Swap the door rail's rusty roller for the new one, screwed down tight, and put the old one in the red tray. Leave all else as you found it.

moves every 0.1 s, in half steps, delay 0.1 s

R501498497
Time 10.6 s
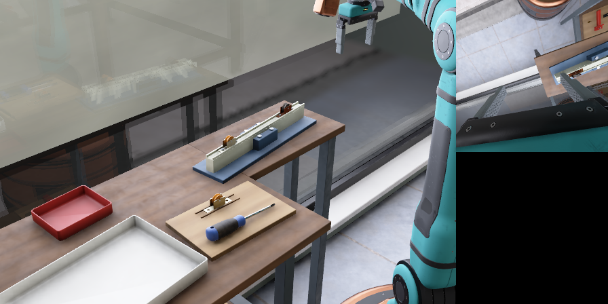C530 R587646643500600500419500441110

R492492491500498500500
R482484483501492502500
R461480463504482502500
R439480444504472502500
R412484423505460504500
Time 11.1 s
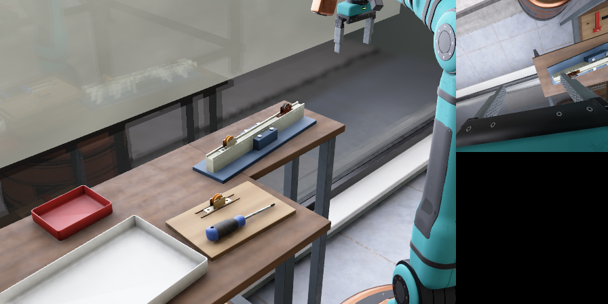C530 R583644639499600501423500436110

R393488409506448506500
R383492399505438508500
R379494394505430508500
R376496391504426510500
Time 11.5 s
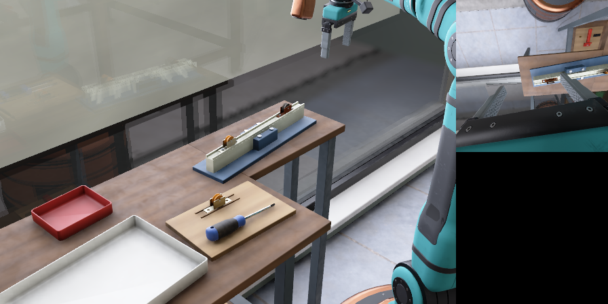C530 R566643625496600503445501416110

R375496390503422512500
R375498390501420513500
R376498389500420514500
R376500389499422513500
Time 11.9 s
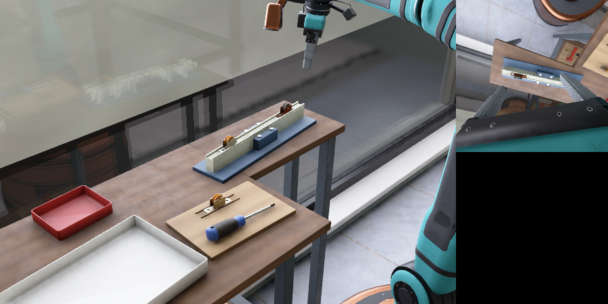C530 R545643607489599502487501401110

R376500389499424513500
R380500391497430511500
R386504397495438510500
R402510410495450508500
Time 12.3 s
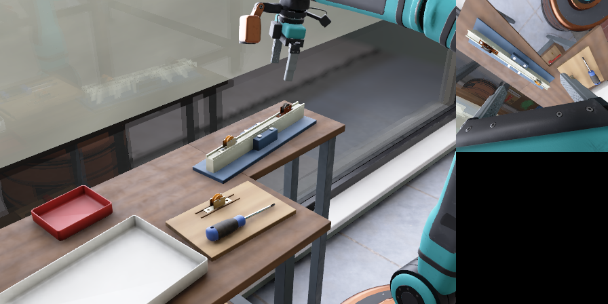C530 R525643589484599496529501404110

R418514426495462508500
R442518444496474505500
R463520464498482504500
R480516479
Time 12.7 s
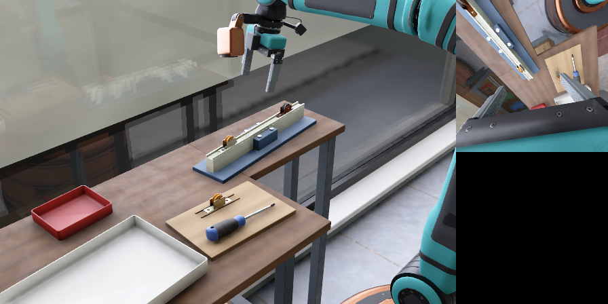C530 R512646577483598491549500413110

hold
R498502497
R502500499498500501500
hold
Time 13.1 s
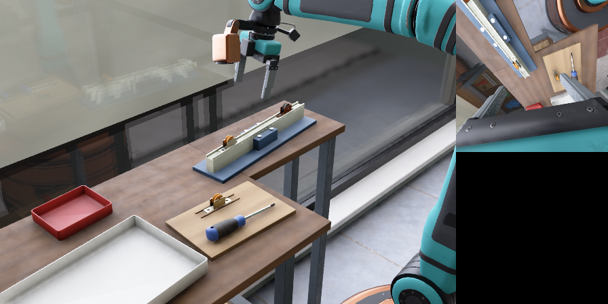C530 R510648576482598490552500414110

R502498499
R500498496500502500460
R495502484500510500460
R489508464499524503460
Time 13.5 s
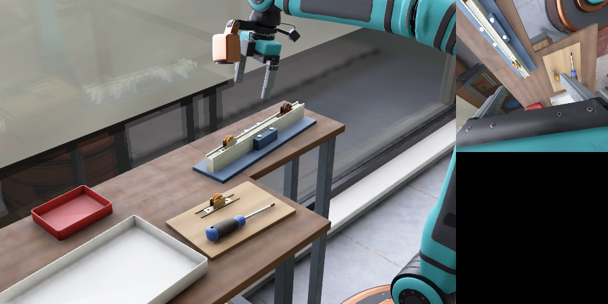C530 R510648576482598489551500414096

R480516437499546503470
R471522416500568504500
R468526407499584506500
R467526405500594507500
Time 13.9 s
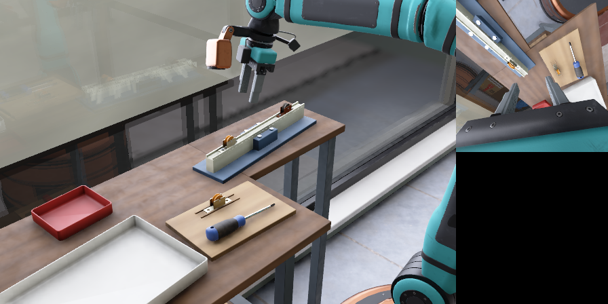C530 R506651566479598495526500403055

R469526409500596507500
R469524413503596508500
R473524418503596508500
R475522422503596508500
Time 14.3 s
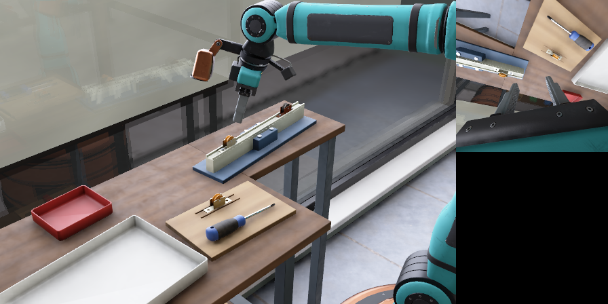C530 R501655551476597508471501404055

R477520425503596508500
R477520425503596505500
R478522424503596505500
R479522421505598504500
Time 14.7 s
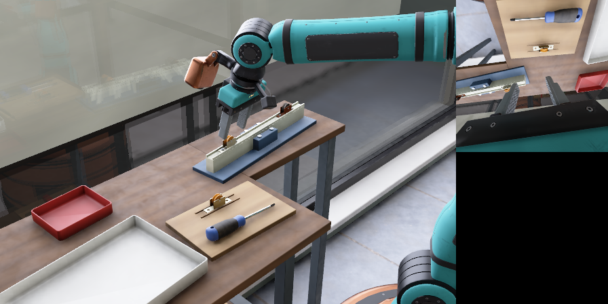C530 R497659539482596522425501434055

R480524418505602504500
R478526415507606503500
R479532409506610501500
R477538403506614499500
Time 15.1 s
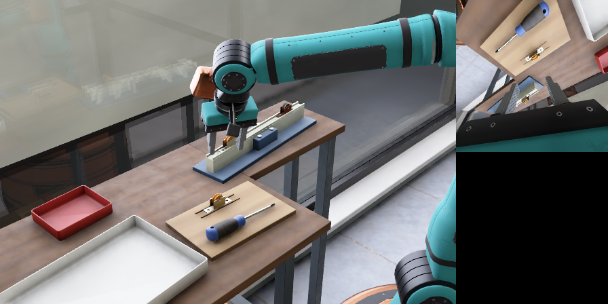C530 R493664525496595532401500487055

R477546399505614497500
R477558399505610497500
R482564410504598495500
R488566427502580496500
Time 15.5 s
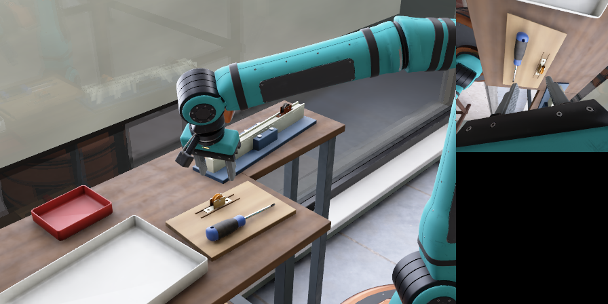C530 R489672509517593532413499549055

R494558452501560497500
R499546472501540497500
R501530487499524498500
hold
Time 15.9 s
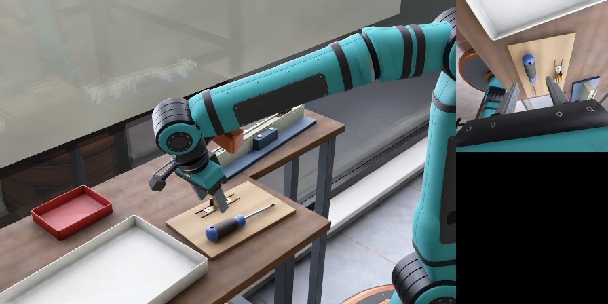C530 R487682501528593525434499575055

R502504499
hold
hold
hold
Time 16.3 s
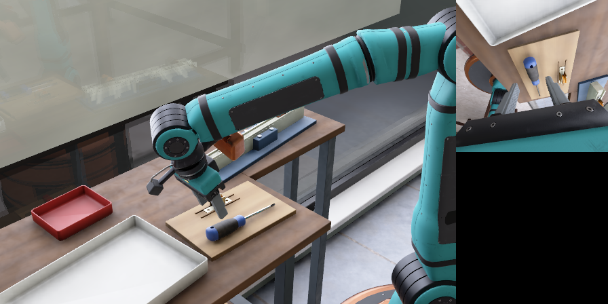C530 R487683501529593524436500577055

hold
hold
R504496500
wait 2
R507510503506500491500
R511526507514500482500
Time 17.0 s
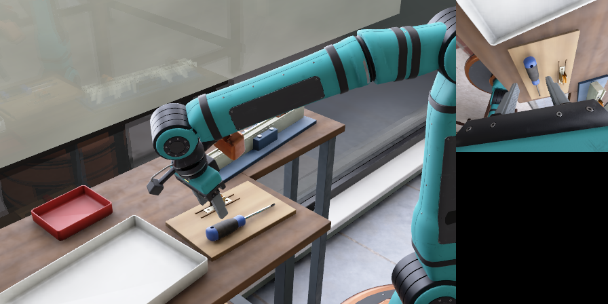C530 R488683501530592524436500577055

R517550513524500471500
R519566516528500466500
R517570513525500472500
R512564509516500481500
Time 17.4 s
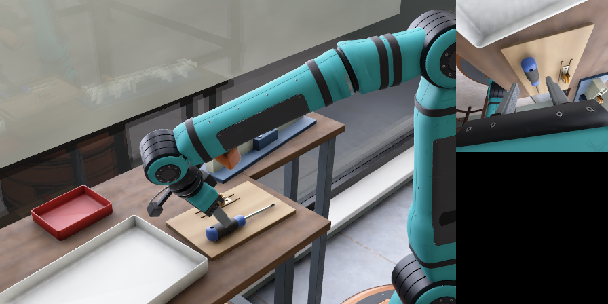C530 R490693503545582537436500577055

R507548503
R504536502
R503520501
R502508499501500502460
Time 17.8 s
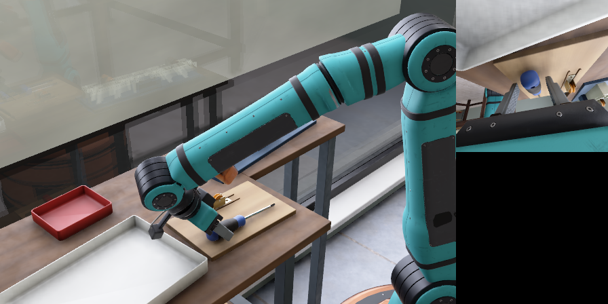C530 R491700504548578539436500577055

R502500499501500502460
R502498499500500500460
R503498501500500500466
hold
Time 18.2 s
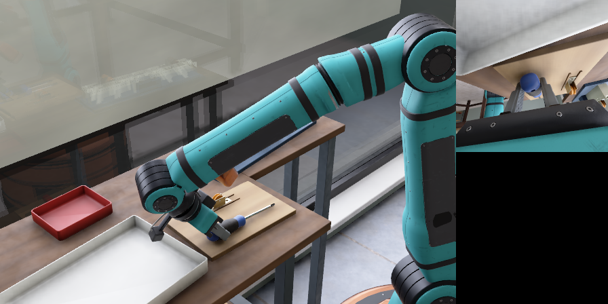C530 R491701503548578540436500577033

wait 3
R502480499494500506500
R503460501489500512500
R507428503480500524500
R510404505471500537500
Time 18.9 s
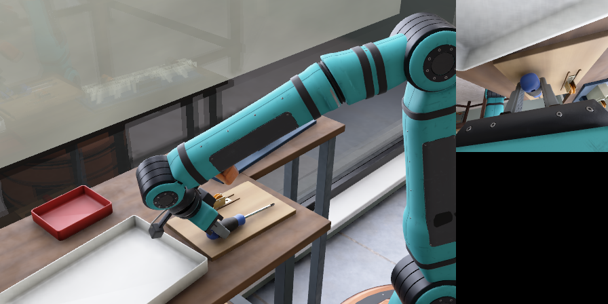C530 R491697504545582536436501577033

R517382513459500551500
R526372519451500561500
R536374527444500568500
R544384534441500572500
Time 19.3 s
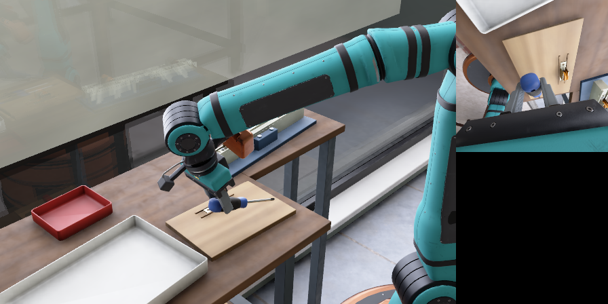C530 R493682505524595519436501577033

R547406537445500570500
R547428537449500565500
R547446537454502559500
R545462538457502555500
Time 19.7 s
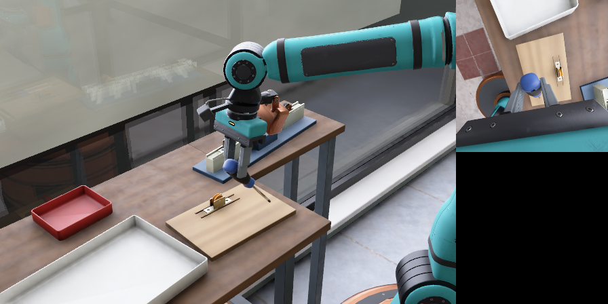C530 R501664512481596482435501576033

R547474537459502551500
R544482536461500550500
R543490535461500548500
R537494529469502541500
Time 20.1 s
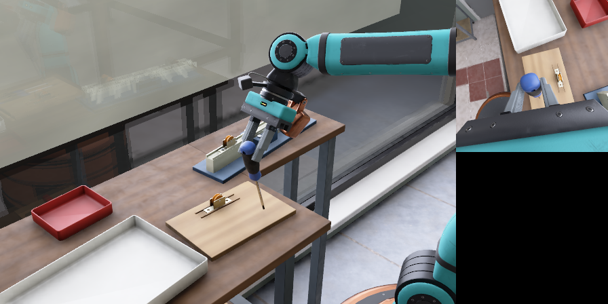C530 R507660517456582462436501577033

R523498518481502526500
hold
hold
hold
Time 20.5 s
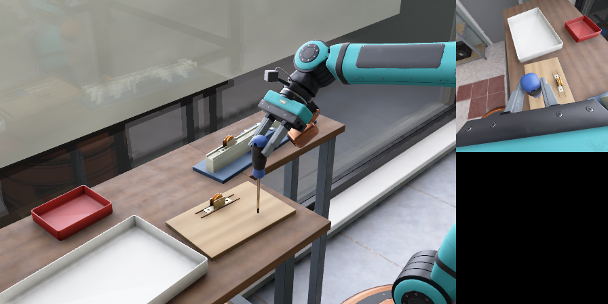C530 R512660521442566452436500577033

hold
hold
hold
R501500497
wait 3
R502502499498500501505
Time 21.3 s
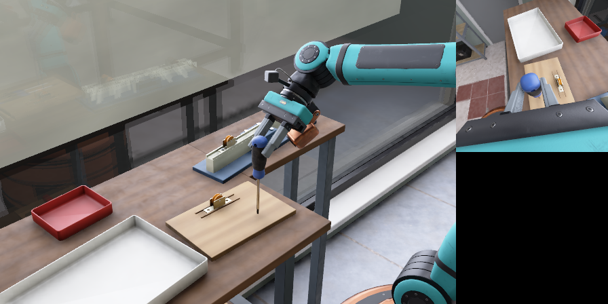C530 R512660521442566452436500577033

R502506499
R502508499
R500506500502500499500
R500506500506500491500
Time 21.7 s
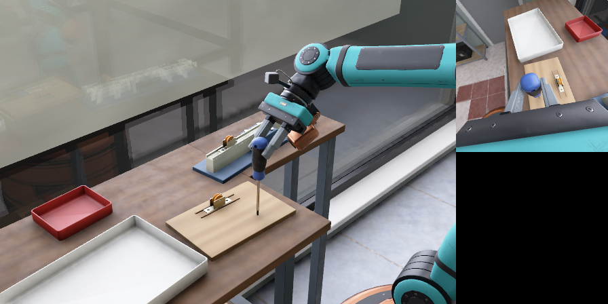C530 R512661521442566452436500577033

R500510500514500484500
R502512499520500476500
R502514499526500470500
R500514500530500465500
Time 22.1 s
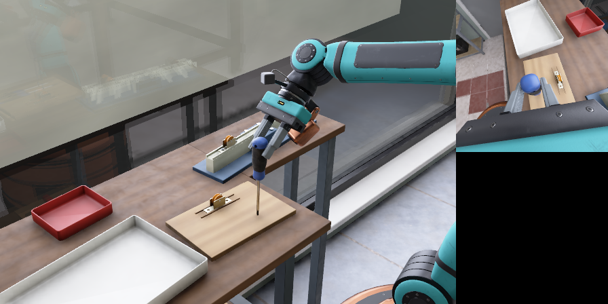C530 R512661521450575458436500577033

R500516500531500462500
R500516500531500462500
R503516501531500462500
R504516502532500461500
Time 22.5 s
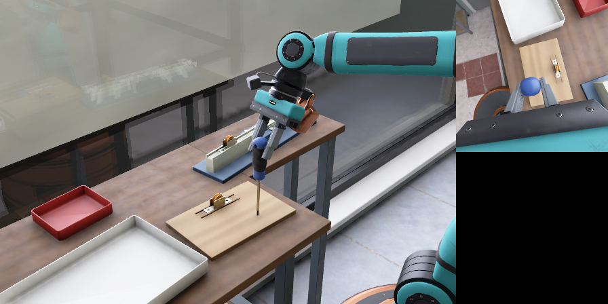C530 R512662521466590472436500577032

R504514502532500461505
R504512502531500462500
R505512504529500463500
R507512503527500464500
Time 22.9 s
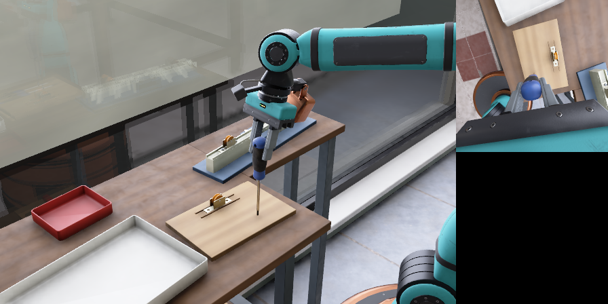C530 R513663522485598489436499577032

R507512503525500468500
R504510502518500477500
R503510501
hold
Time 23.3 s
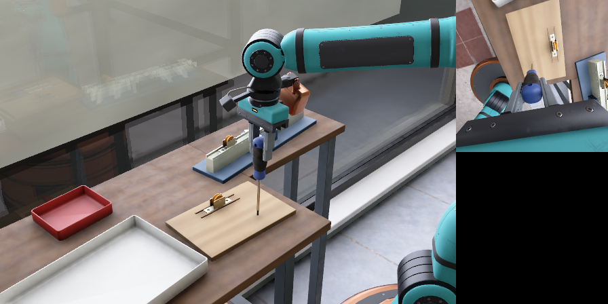C530 R513663522498600499436500577032

hold
hold
R502492499501500497490
R502472499499502498500
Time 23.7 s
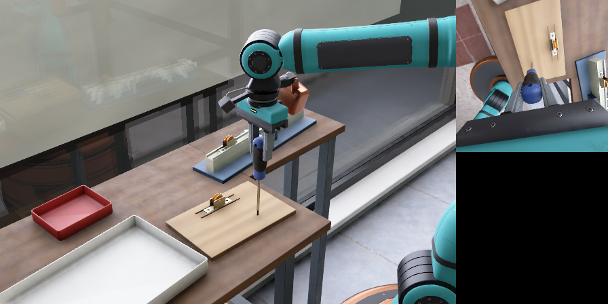C530 R513664523500600500436500577031

R504438507499508498500
R509408518500518500500
R516394549501528502500
R524396580500538500500
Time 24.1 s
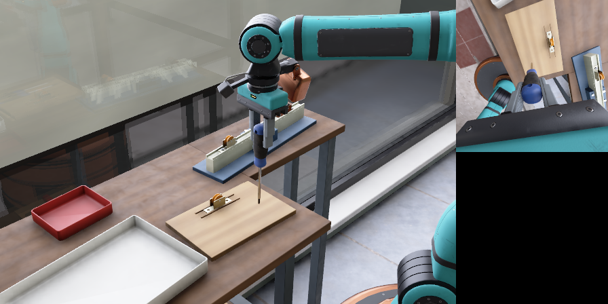C530 R514652526500600500443500582031

R532416612500544500500
R539440634502550499500
R544464647502554499500
R546480650502558499500
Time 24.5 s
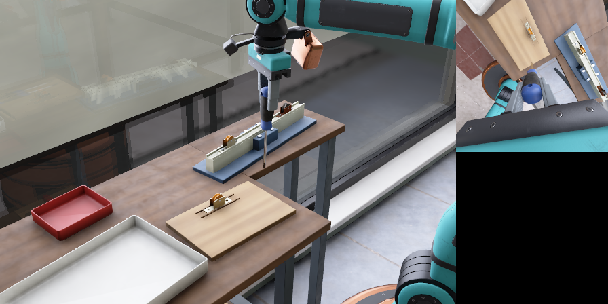C530 R520640546500600499467501594031

R546492653502560499500
R545496656502562499500
R545498656502562499500
R545498656502564499500
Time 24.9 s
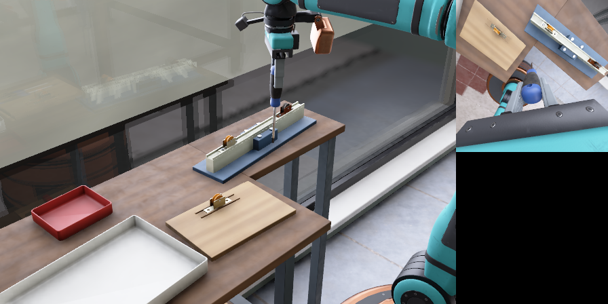C530 R527639571500600499501501600031

R544500654503564498500
R545500656503562498500
R545500656502560499500
R544500657502560499500
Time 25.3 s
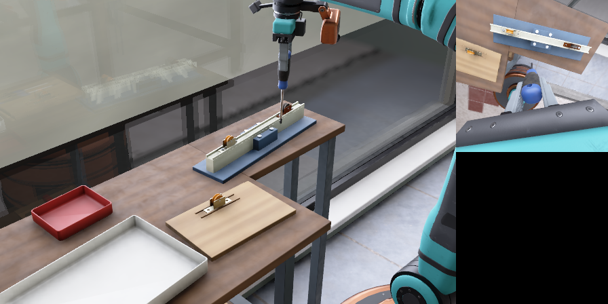C530 R534639597500600499536501593031

R544502657502558499500
R542504655502554499500
R541508649502548499500
R538514637502540499500
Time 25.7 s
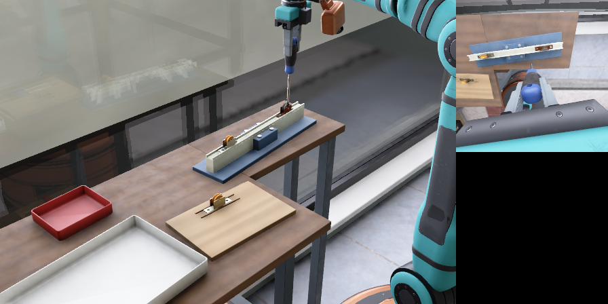C530 R541640622500600499563501578031

R531524610502532499500
R522534581502524499500
R512538546502516499500
R505534520
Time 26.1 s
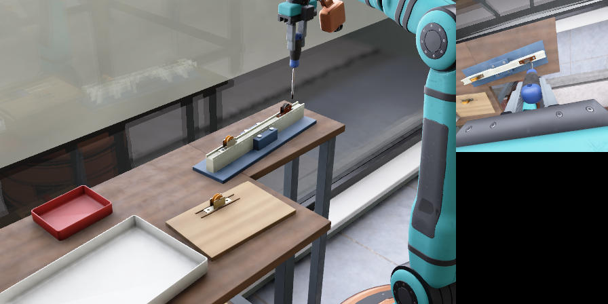C530 R545645638500600499574500567031

hold
R501508497
hold
hold
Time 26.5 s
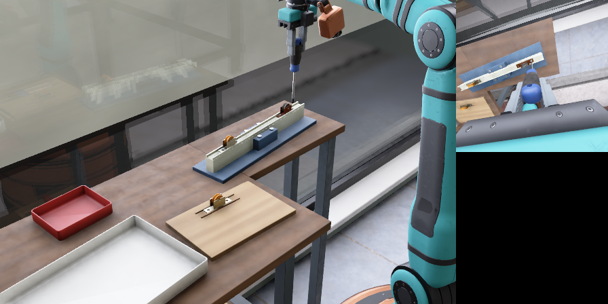C530 R545648639500600500575500566031

hold
R498508501
R497518502
R497524502
R497522499
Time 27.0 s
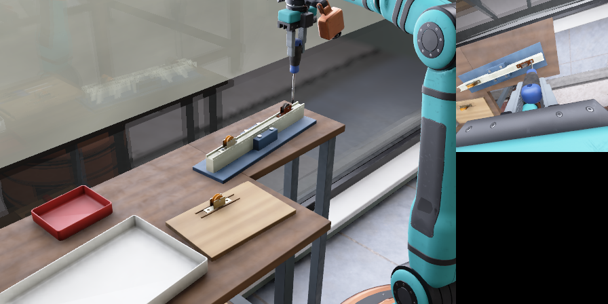C530 R545650639500600500575500566031

R499516498
R501512497500494500500
R503506501500456500500
R504506502500412500500
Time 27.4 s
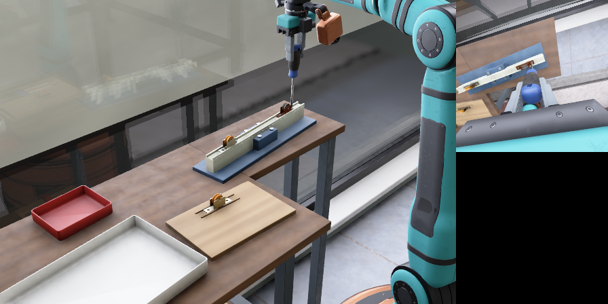C530 R544652639500600500575500566031

R505504504500380500500
R503504505500366500500
R503504505502360499500
R501504506502358499500
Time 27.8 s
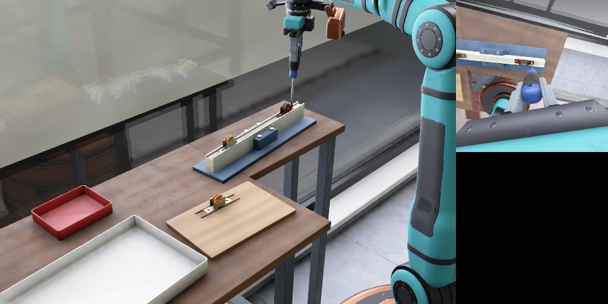C530 R545652640500600499518501598031

R501504506502358499500
R499504506502360499500
R499504506502360499500
R496504505503360501500
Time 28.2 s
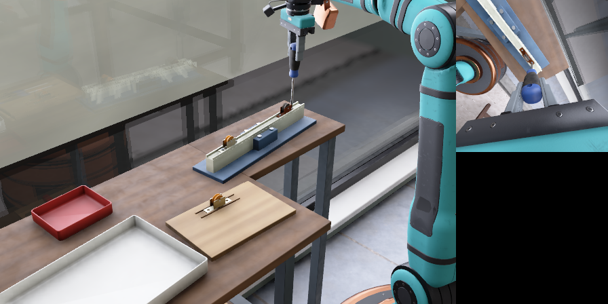C530 R545652641500600499441501581031

R496504505503358501500
R495504503503358501500
R494504501503356501500
R493504500503354501500
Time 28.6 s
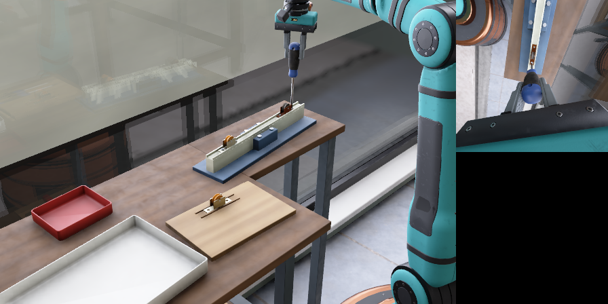C530 R544652642500600499401500513031

R493504500503352501500
R493504497503352501500
R495504496503354501500
R497504495501354502500
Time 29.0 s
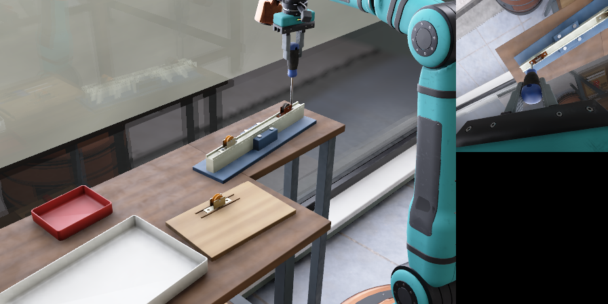C530 R543652642501600499425500434031

R497504495501354502500
R499504494501354502500
R499504494501356502500
R500504493501358502500
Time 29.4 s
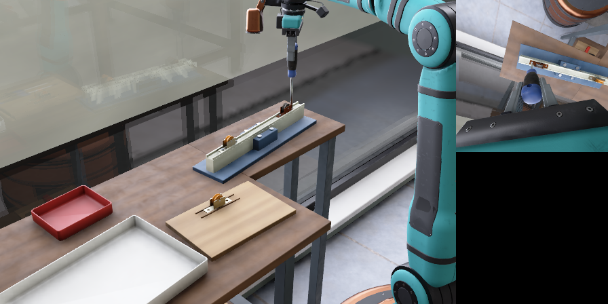C530 R542652641500600499498499400031

R502504492501358502500
R503504493501360502500
R505504492501360502500
R504504495500360500500
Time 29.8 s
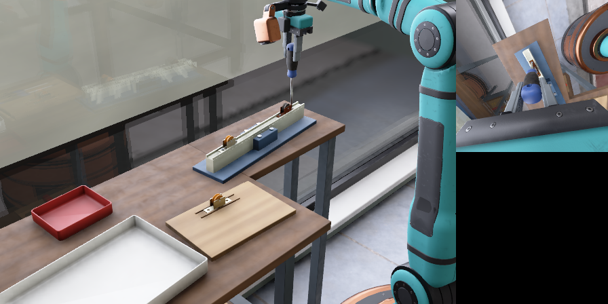C530 R542652640500600499571500430031

R507504496500360500500
R507504496500362500500
R505496497501396502500
R503488498
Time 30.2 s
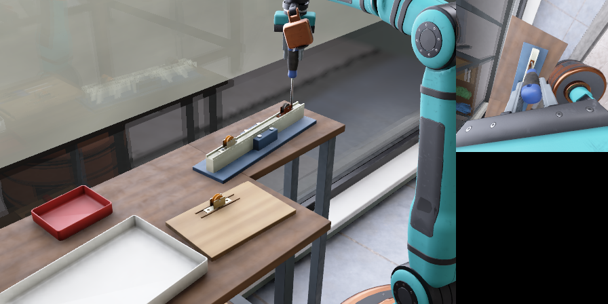C530 R543652639500600499600500501031

R499486498502512499500
R497486499502576499500
R494490499502618499500
R494494501501636502500
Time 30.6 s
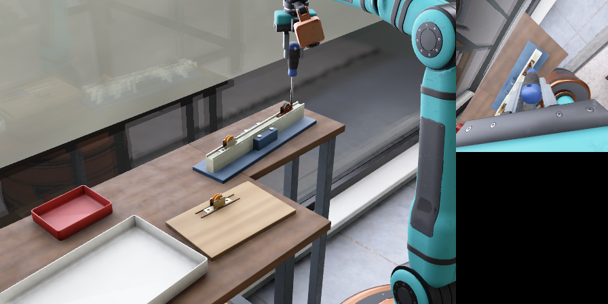C530 R543651639500600500600500492031

R495496503501640502500
R496498505501642502500
R498498504500644500500
R499498506500644500500
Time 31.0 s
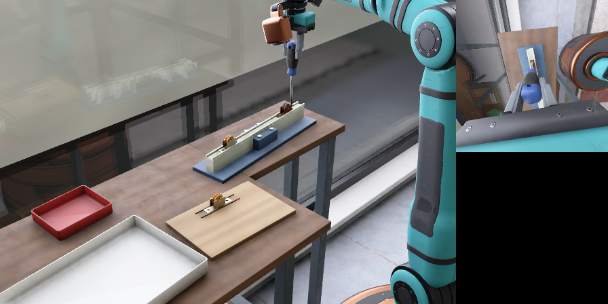C530 R542651640500600500563500422031

R500496504501644502500
R501496506501644502500
R503496505501644502500
R505498504500644500500
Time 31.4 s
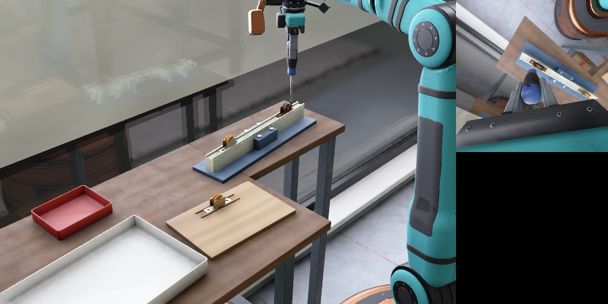C530 R542651641500600500485500401031

R507498503500644500500
R506498501502642499500
R507496500502642499500
R506496499502642499500
